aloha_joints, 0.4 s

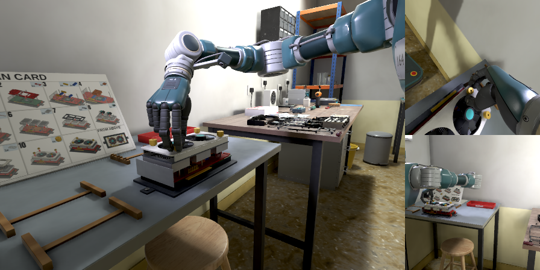R joints 80 32 -84 98 106 -63 -44, 465 51 99, 0 0 -100, -25 97 0, 27, tips 15 26 124, 24 68 125, 6 68 125, -10 40 66, -22 39 59. Torso joints 600. Base. Camera 206 418 213, 47 -86 -22, -88 -48 -3
[1.394, 0.560, -1.471, 1.719, 1.855, -1.105, -0.776, 0.28, 0.015, 0.026, 0.124, 0.024, 0.068, 0.125, 0.006, 0.068, 0.125, -0.010, 0.040, 0.066, -0.022, 0.039, 0.059, 0.600, 0.000, 0.000, 0.000]

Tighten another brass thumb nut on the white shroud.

[1.393, 0.557, -1.472, 1.719, 1.853, -1.103, -0.773, 0.12, 0.015, 0.034, 0.124, 0.024, 0.060, 0.125, 0.006, 0.059, 0.125, -0.010, 0.040, 0.066, -0.021, 0.039, 0.059, 0.600, 0.000, 0.000, 0.000]
